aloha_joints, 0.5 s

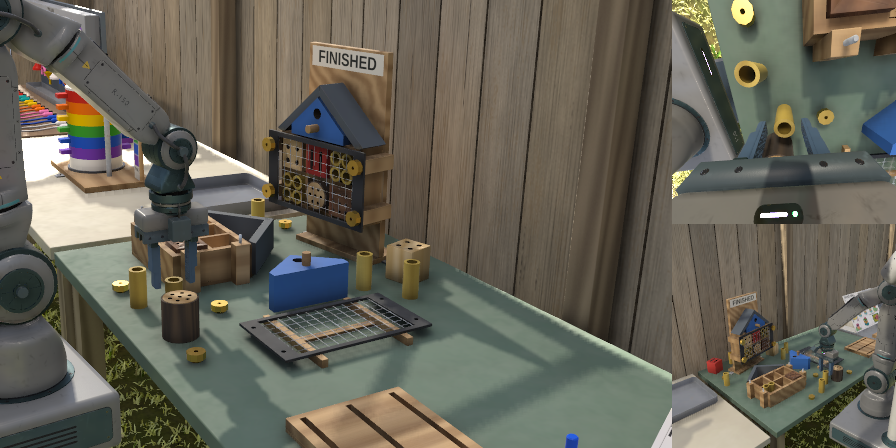R joints 1 -7 3 141 1 46 -83, 328 13 72, 0 0 -100, 100 -9 0, 48. Torso joints 361. Base. Camera -269 -1219 597, 58 76 -30, 80 -60 3
[0.013, -0.121, 0.057, 2.466, 0.013, 0.795, -1.446, 0.44, 0.361, 0.000, 0.000, 0.000]

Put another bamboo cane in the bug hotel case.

[0.013, -0.121, 0.058, 2.467, 0.012, 0.796, -1.445, 0.20, 0.361, 0.000, 0.000, 0.000]
